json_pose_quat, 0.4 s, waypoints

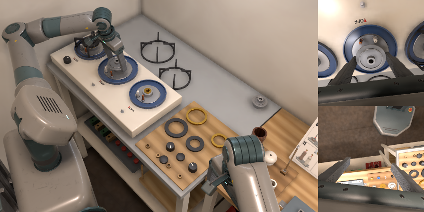R 432 -261 274, 0 0 -100, 0 100 0, 128. L 437 568 100, 16 5 -99, -28 96 0, 89. Base. Camera 108 -522 1135, 28 58 -77, 90 -44 0
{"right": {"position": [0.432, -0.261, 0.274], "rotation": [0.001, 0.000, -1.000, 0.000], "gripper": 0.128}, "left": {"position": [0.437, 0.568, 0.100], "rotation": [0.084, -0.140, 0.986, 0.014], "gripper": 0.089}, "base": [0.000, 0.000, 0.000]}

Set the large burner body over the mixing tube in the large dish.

{"right": {"position": [0.431, -0.261, 0.274]}, "left": {"position": [0.437, 0.567, 0.086], "rotation": [0.087, -0.140, 0.986, 0.013], "gripper": 0.079}}
